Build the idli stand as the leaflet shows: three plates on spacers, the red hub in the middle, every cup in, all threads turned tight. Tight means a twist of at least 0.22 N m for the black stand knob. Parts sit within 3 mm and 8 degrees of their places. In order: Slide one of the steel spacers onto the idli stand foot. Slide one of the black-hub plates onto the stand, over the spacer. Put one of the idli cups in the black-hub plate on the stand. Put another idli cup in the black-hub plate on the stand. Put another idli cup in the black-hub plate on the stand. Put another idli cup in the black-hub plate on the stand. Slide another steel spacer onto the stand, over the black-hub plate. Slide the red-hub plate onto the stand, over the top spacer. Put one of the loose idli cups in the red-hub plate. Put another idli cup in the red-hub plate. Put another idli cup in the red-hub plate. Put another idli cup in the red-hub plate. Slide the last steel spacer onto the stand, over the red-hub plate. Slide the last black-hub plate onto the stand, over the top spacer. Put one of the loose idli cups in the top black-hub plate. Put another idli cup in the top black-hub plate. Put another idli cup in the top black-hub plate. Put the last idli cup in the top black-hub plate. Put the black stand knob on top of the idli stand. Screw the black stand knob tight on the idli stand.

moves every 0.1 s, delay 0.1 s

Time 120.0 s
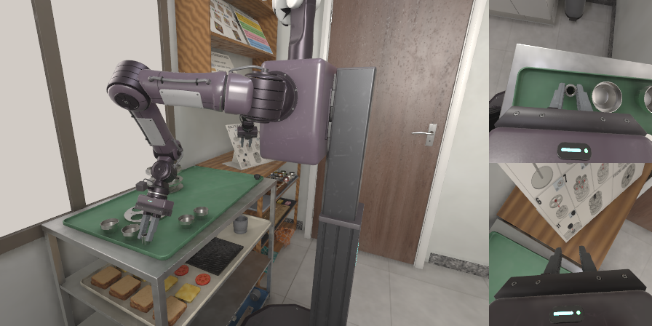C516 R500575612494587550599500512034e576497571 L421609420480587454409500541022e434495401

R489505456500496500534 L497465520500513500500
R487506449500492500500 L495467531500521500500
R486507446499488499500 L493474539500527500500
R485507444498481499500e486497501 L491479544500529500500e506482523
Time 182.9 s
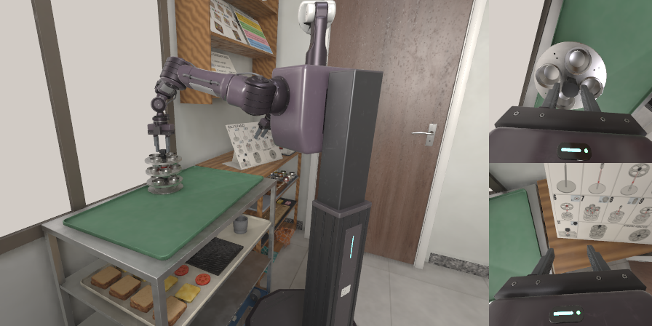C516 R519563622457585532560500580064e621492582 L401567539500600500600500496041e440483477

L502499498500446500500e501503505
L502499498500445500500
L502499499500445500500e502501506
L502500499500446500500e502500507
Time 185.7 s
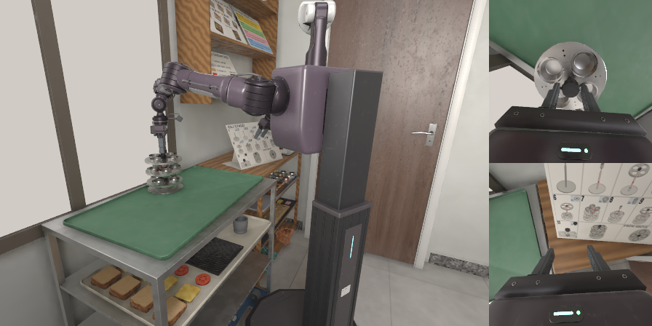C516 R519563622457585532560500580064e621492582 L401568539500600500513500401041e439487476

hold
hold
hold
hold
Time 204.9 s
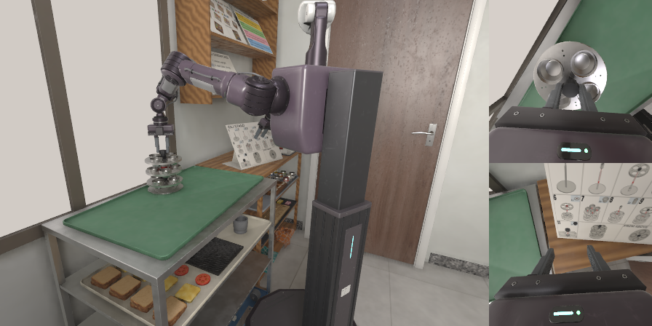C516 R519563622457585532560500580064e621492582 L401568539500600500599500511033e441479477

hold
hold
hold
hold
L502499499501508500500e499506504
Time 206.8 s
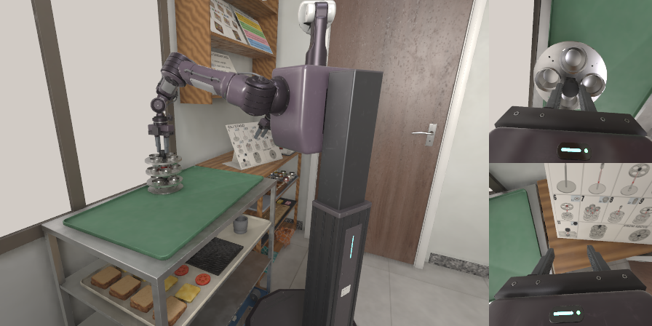C516 R519563622457585532560500580064e620492582 L401568539500600500595500468031e441480477

hold
L501499498
hold
L501495498
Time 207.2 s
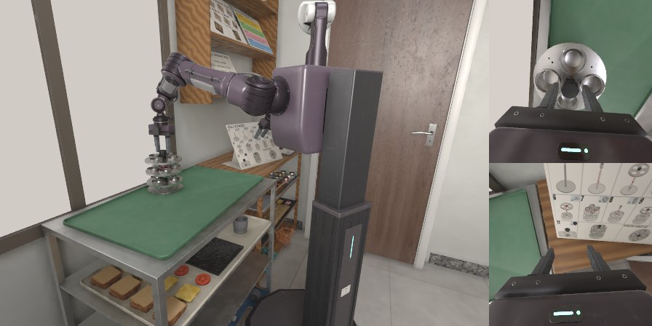C516 R519563623457585532560500580064e621492582 L402568540500600500595500467046e441480477

L501488498
L504479497500500501534
L510472493
L519472486
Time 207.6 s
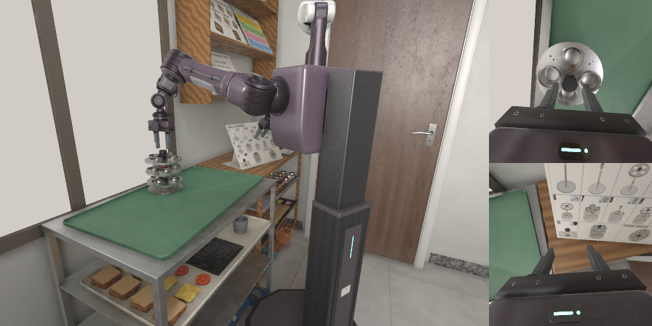C516 R519563623457585532560500580064e621492582 L402562539500600500595500467046e442478476

L530480476
L538487470
L541489468500500499500
L539491470
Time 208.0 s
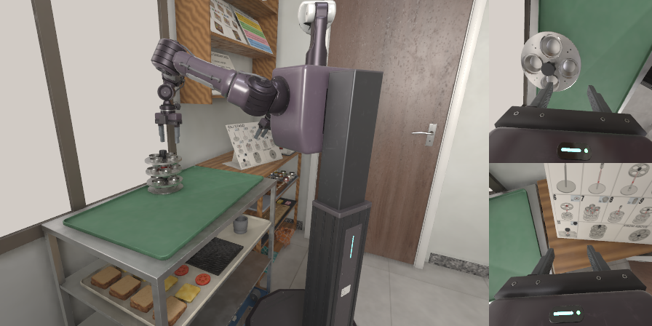C516 R519563622457585532560500580064e621492582 L415554528499600501595501467075e439473460

L533493476
L524495483e501499483
L516496488e502496491
L510498493e501498497
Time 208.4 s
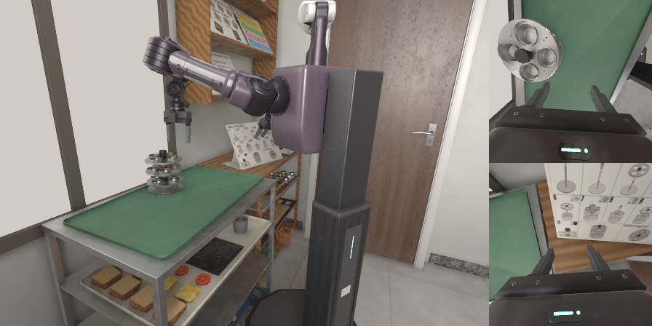C516 R519563622457585532560500580064e620492582 L427551519500600501595501467080e438474446

Le500500501
hold
hold
hold
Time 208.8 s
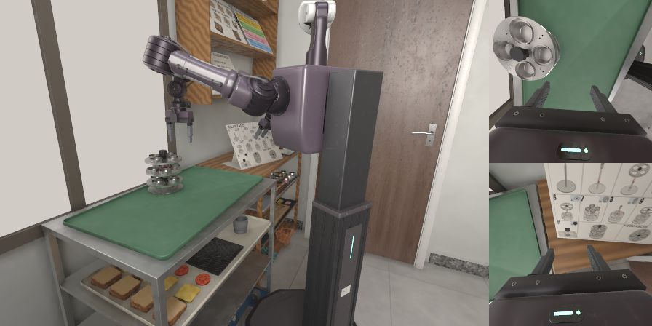C516 R519563622457585532560500580064e620492582 L429551517500600500595500468080e438473444

hold
hold
hold
hold
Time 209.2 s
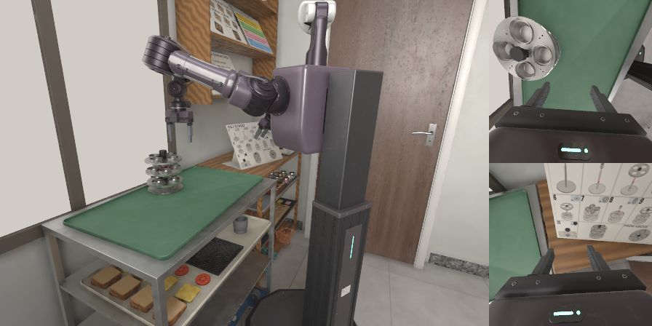C516 R519563622457585532560500580064e620492582 L429551517500600500595500468080e438473444

hold
hold
hold
hold
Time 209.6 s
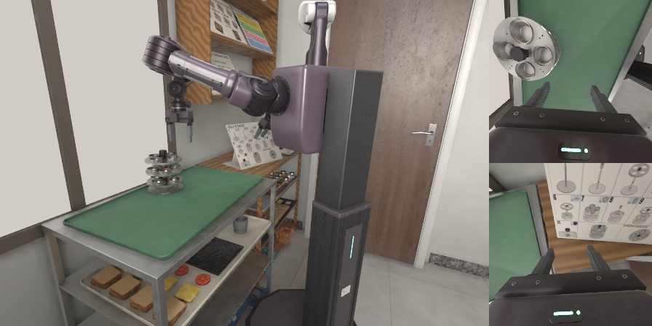C516 R519563622457585532560500580064e620492582 L429551517500600500595500468080e438473444

done
